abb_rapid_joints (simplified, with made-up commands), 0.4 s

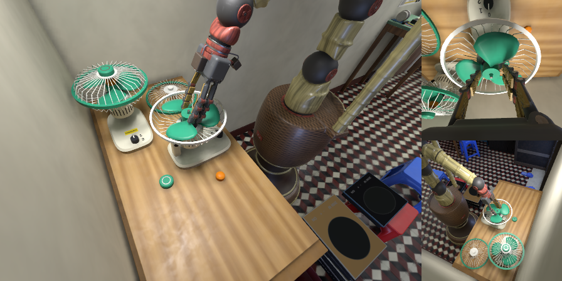R joints -11 -8 26 102 1 35 -2, 596 118 221, 41 9 -91, -22 98 0, 56. Torso joints 112. Camera 691 544 614, -23 -59 -78, -95 30 5
MoveAbsJ [-11.4,-7.8,25.9,101.5,1.0,35.4,-2.1], v10, fine, tool0;
g_MoveTo 56.4;
Set_torso [111.9];

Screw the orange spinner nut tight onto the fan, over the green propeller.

MoveAbsJ [-12.9,-8.7,23.7,100.3,-1.0,40.3,2.2], v100, fine, tool0;
